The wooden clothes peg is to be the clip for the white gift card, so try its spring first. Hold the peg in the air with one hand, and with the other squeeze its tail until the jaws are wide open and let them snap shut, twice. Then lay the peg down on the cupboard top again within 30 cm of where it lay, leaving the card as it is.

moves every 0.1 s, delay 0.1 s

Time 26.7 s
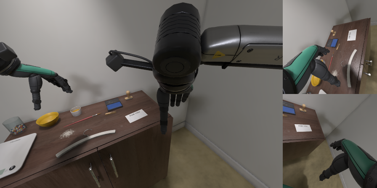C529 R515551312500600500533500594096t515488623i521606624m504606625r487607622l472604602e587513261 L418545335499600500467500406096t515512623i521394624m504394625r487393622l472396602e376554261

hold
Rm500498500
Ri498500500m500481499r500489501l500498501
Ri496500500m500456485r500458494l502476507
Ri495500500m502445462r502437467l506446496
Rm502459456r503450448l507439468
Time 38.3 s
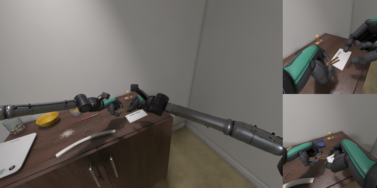C529 R480582366428566521519489598012t515528625i516566625m506544575r490540566l479539560e571553273 L467595371550586505486514402001t517466606i518443608m506455565r490458557l478459552e386531283

L500500499500500499500
hold
R499500501
R497504504500499502500
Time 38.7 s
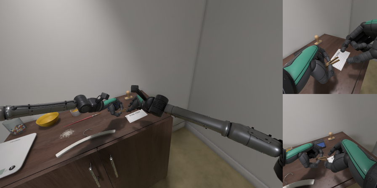C529 R480583366428566522519488597012t515528625i516566625m506544575r490540566l479539560e570553273 L467595371551586505486515402001t517466606i518443608m506455565r490458557l478459552e386531283

R495508507500498505500
R493510507500497505500
R493510507500498504500
R492508505
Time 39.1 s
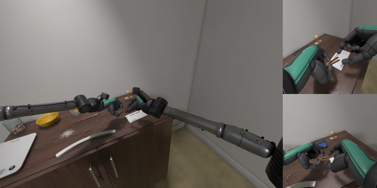C529 R477586369423561519517490598012t515528625i516566625m506544575r490540566l479539560e566555273 L467595371551586505486514402001t517466606i518443608m506455565r490458557l478459552e386531283

R493506502
R495503500500500500500
hold
hold
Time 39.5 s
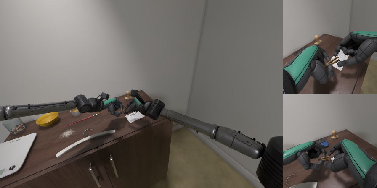C529 R475588370423560519517490598012t515528625i516566625m506544575r490540566l479539560e564556274 L467595371551586505486515402001t517466606i518443608m506455565r490458557l478459552e386531283

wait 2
Rt500504500i500497500
Rt500506500i500495500
Rt500506500i500495500
Rt500505500i500495500
Rt500505500i501495500
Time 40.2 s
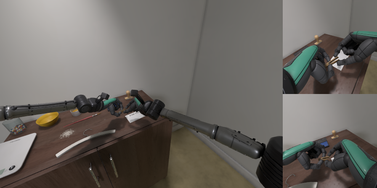C529 R475588370423560519517490598005t515533625i516562626m506544575r490540566l479539560e564556274 L467595371551586505486515402001t517466606i518443608m506455565r490458557l478459552e386531283

Rt500500499i501495500
Rt500507498i501493498m500500499l500500499
Rt502522491i503480491m500500497r500500498l500500498
Rt504535484i506469483r500500497l501500497
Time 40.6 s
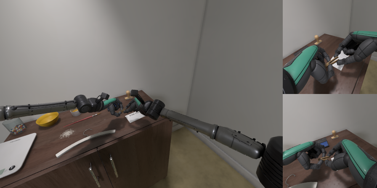C529 R475588370423560519517490598002t515534624i516558626m506544575r490540566l478539560e564556274 L467595371551586505486514402001t517466606i518443608m506455565r490458557l478459552e386531283

Rt505538480i507466480m500500497r500500497
Rt505532482m500500497r500500497l501501497
Rm500500497r500500497 Lt500499499i501504497
Rm500500497l500500498 Lt499500500i500503498m500500501r500500501l500500501
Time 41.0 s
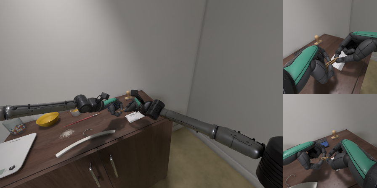C529 R475588370423560519517490598000t516541623i517554624m506544570r490540562l479540556e564556274 L467595371551586505486515402002t518466606i518443608m506455565r490458557l478459552e386531283

Rt504531483m500500497r500501497l500500498 Li501503498m500501502r500500502l500500502
Lt499499499
Rm500500497r500501497l500501498 Lm500500502r500500502
hold
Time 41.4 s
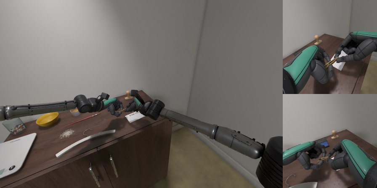C529 R475588370423560519517490598000t515541623i517554624m506544567r490541559l479540554e564556274 L467595371551586505486515402002t518467606i519443608m506456566r490458559l478459554e386531283

R501499500t505531483m500500497r500501498l500501498
hold
hold
Rm500501499r499502499l500501499
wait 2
Rt502517493i503483492r500499500
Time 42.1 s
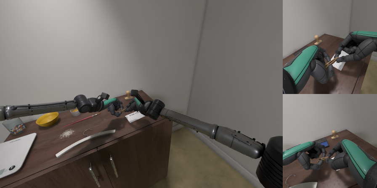C529 R475588370423560519517490598000t515541623i517554624m506545563r490543556l478542551e564556274 L467595371551586505486515402002t518466606i519443608m506456567r490458560l478459554e386531283

Rt499500500i500499500m500499500l500499500
Rt500499500i500501500
Rt500499500i500501500
Rt501502499i500498499
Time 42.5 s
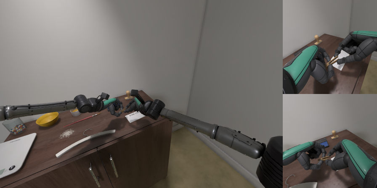C529 R475588370423560519517490598001t515535624i516559626m506544563r490542556l477541551e564556274 L467595371551586505486514402002t518466606i519443608m506456567r490458560l478459554e386531283

Rt501501499i500499499
Rt501495499i500505499m500500502r500499502l501498502
Rt500493500i499507500m500499507r500499506l501498505
Rt500493500i499507500m500499507r500499505l501498505
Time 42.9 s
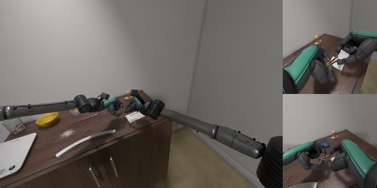C529 R475588370423560519517490598005t515532623i516562625m506544564r490541557l478540552e564556274 L467595371551586505486514402002t518466606i519443608m506456567r490458560l478459554e386531283

Rt500497501i499502501m500500503l501500503
Rm500499503r500500502l501500502
Rm500500502r500500502
Rr500500502l500500502
Rm500500502r500500502l500500502
Rm500500502r500500502 Ll501501501
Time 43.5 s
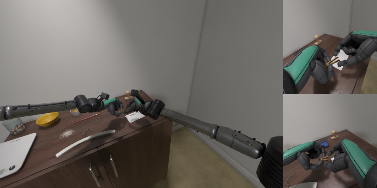C529 R475588370423560519517490598011t515528624i515566626m507543571r490541563l478539558e564556274 L467595371551586505486515402002t517466606i519443608m506456567r490458560l478459554e386531283

Rt500505500i501493500m500501503r500500503l501500502
Lt500498499
Rt500505500i501493500 Ll500500499
Rt500505500i501493500 Lr499500499
Ri501494500
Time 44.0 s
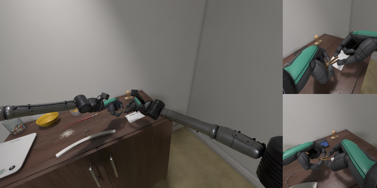C529 R475588370423560519517490598003t515533625i516559626m507544575r490541566l479539560e564556274 L467595371551586505486515402001t518466606i519443608m506456567r490458560l479460554e386531283

Rt500507498i501492497m500500499r500500499l500500499 Lm500500499
Rt502521491i504478489m500500497r500500497l500500498
Rt504534483i506467480l500500497 Lr500500499
Rt505537481i508466479m500500497r500500497l501500497
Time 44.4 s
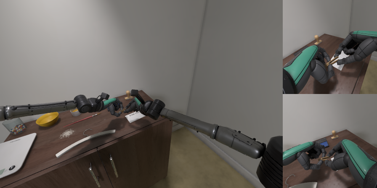C529 R475588370423560519517490598000t516537623i516553625m507544573r490541564l479539559e564556274 L467595371551586505486515402001t518466606i519443608m506456567r490458559l478460554e386531283

Rt504532483i507469481m500500497r500500497 Li500504498l500499499
Rm500500497r500500497l501501497 Li500503499
Rm500500497r500500497 Lt499499499l501500500
Rm500500497r500500497l500500498 Lm500500501r500500501l501500501
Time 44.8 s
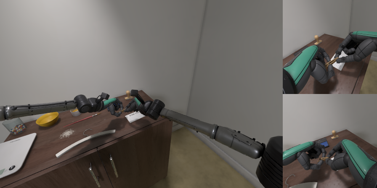C529 R475588370423560519517490598000t516539623i517552624m507544569r490541561l479540555e564556274 L467595371551586505486515402002t518466606i518443608m506456566r490458559l478459553e386531283

Rt502517493i503483492m500500499r500500499
Rt500499500i500499500m500500502r500500502l500500501 Lt500498498
Ri499501500r500500502 Lt500498499
Rt499499500i498500499
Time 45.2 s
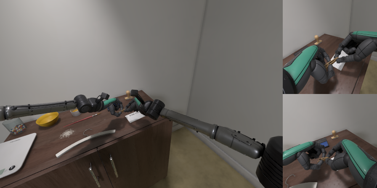C529 R475588370423560519517490598000t516535624i517557626m507544569r490540560l479540554e564556274 L467595371551586505486515402001t518466606i519443608m506456567r490458560l479459554e386531283

Rt500502499i500498498 Lt499499500
Rt500501499i500499499
Rt500496499i499505499m500500502r500500502l500500502 Lm500500501l500501501
Rt500494500i499507500l500499502
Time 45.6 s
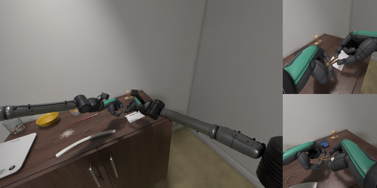C529 R475588370423560519517490598003t515533624i516558625m507544570r490540561l479540555e564556274 L467595371551586505486515402001t517466606i519443608m506456567r490458560l479459554e386531283

Rt500494501i499508500m500500502r500500502l500499503
Rt500498501i500504501m499500502r500500502l500500502
Rr500500502
Rr500500502l501500501
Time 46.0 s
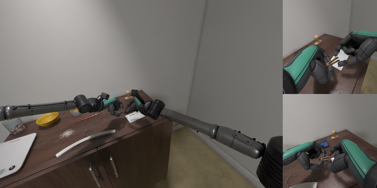C529 R475588370423560519517490598012t515528624i516566625m506544573r490540565l478539559e564556274 L467595371551586505486514402001t517466606i519443608m507456568r490458560l478460555e386531283

Rm500499501
hold
Rm500500501l500500501 Lt501498499
R504497499
R510492497 Lm500500499
R518486495 L499499501500500501500l501499499
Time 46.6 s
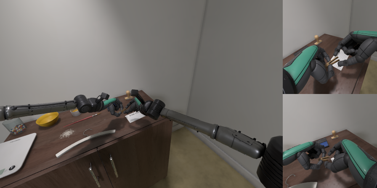C529 R475588370423561519517490598011t515528624i516566626m506543574r490540566l479539560e565556274 L467595371551586505486515402001t517466606i519443608m507456568r490458560l478460555e386531283

R525482493 L497500502499498503500t500497498i501504498
R529482492 L495501503498496505500
R530484492 L491502505498495507500r500500499
R530487491 L487503508498493510500t500497499
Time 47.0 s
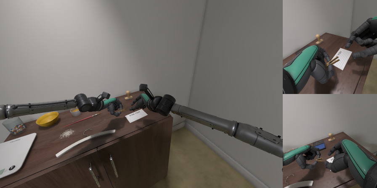C529 R485581367423560520517490598011t515528624i516566626m506544574r490540566l479539560e575553271 L465595372547588505488512402001t517466606i519444608m507456567r490458560l479459554e387530283

R530490490 L483503511497491513500m500500499
R528492491 L480503513497489515500
R525492492 L480504513497489515500m500500499l500500499
R517495494 L480505512497489515500t500496498i500505498m500500499r500499499e514491513
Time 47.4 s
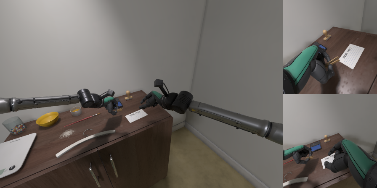C529 R500576363423560520517490598011t515528624i516566626m506544574r490540566l479539560e589549265 L456598377527596507501507400001t517466606i519444608m507456566r490458559l479459554e391525288

R507498497 L480505512497489515500e516491514
L481510512497490514500m500500499r500499499e519492516
L482519512497491513500r500500499e520497517
L486525509498493509500
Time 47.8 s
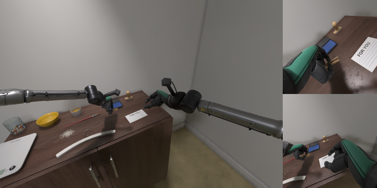C529 R503575362423560519517490598011t515528624i516566626m506544574r490540566l479539560e590549264 L447602383505600505515504401001t517466606i518444608m507456565r490457558l478459553e399523295

L492527505
L495523502
L497517500
L498511500
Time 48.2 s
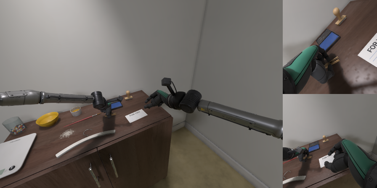C529 R503575362423560519517490598011t515528624i516566626m506544574r490540566l479539560e590548264 L443613385500600504520504402001t517466606i518444608m507456565r490458558l478459553e402526298

L500507500
L500504501
hold
hold
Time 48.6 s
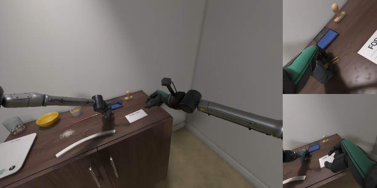C529 R503575362423560519516490598011t515528624i516566626m506544574r490540566l479539560e590548264 L443616385500600504520504402001t517466606i518444608m507456565r490458558l478459553e403526299

hold
L500500500500500501500
Lt501497499i501504498
Lt500499500i500501500
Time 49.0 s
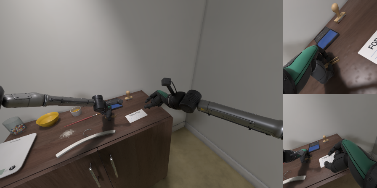C529 R503575362423560519516490598011t515528624i516566626m506544574r490540566l479539560e590548264 L443616385499600504520504402001t517466606i518444608m507456565r490458558l478459553e403526299

Lt500501500i500499500
Lt500501500
Lt500502500i500498500
Lt500503501i500497500
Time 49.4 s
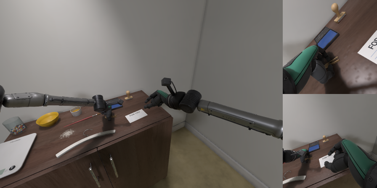C529 R503575362423560519516490598011t515528624i516566626m506544574r490540566l479539560e590548264 L443616385499600504519504402002t517467606i518443608m507456565r490458558l478459553e403526299

Lt500506501i499492500m500500501r500501501l500500501
L500500499t500508500i499491500m500501505r500500503l500501504
Lt500508500i499495500m500500506r500500504
Lm500500506r500500504l500500503
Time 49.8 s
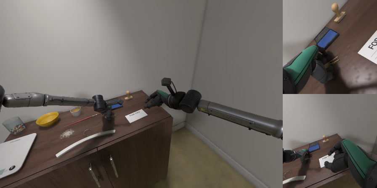C529 R503575362423560519516490598011t515528624i516566626m506544574r490540566l479539560e590548264 L443616385499600504520504402013t517473606i518434608m507457568r490458560l478460555e403526299

Lt500500501m500500505r500502506l501501504
L500496500t500499500i500502499r500502504l501501503
L500491500t500496499i501504498m500500499r500501500l501500500
L500483500t500496498i501504498m500500497r500500497l501500497
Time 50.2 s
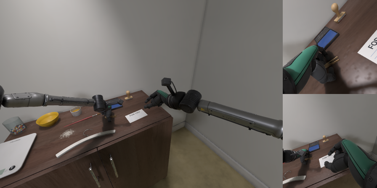C529 R503575362423560519516490598011t515528624i516566626m506544574r490540566l479539560e590548264 L443615385499600504520504402014t517475606i517435608m507457574r490460566l479461559e403526298

L501475499t500496499m500500497
L502466494t500499501i499497501m500500502r500500502l500500502
L503459489r500500502l500500502
L505458483r500500502
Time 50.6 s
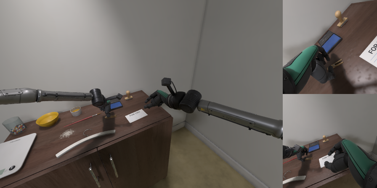C529 R503575362423560519516490598011t515528624i516566626m506544574r490540566l479539560e590548264 L443605384499600504520504402009t517471605i518437606m507457571r490460563l479461557e400523295

L506461479r500500501l500500501
L506467481
L504475486
L502487492
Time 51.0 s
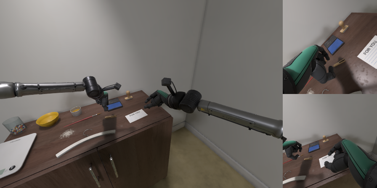C529 R503575362423560519516490598011t515528624i516566626m506544574r490540566l479539560e590548264 L445586375499600505519505402011t517471606i517434607m507457574r490460566l479461559e393519288

L501496497499500499500
hold
L500499500500500500500
hold
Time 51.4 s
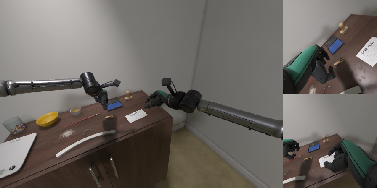C529 R503575362423560519516490598011t515528624i516566626m506544574r490540566l479539560e590548264 L446585374499600504520504402011t517471606i517434607m507457574r490460566l479461559e392519287

hold
L500500500
hold
hold
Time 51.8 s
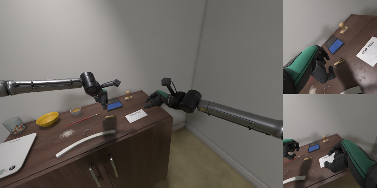C529 R503575362423560519516490598011t515528624i516566626m506544574r490540566l479539560e590548264 L446585374499600504519504402011t517471606i517434607m507457574r490460566l479461559e393519287

hold
hold
hold
hold
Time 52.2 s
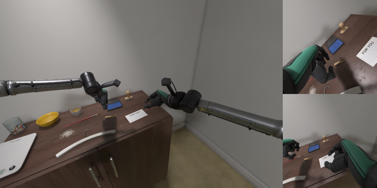C529 R503575362423560519516490598011t515528624i516566626m506544574r490540566l479539560e590548264 L446585374499600504519504402011t517471606i517434607m507457574r490460566l479461559e393519287

done
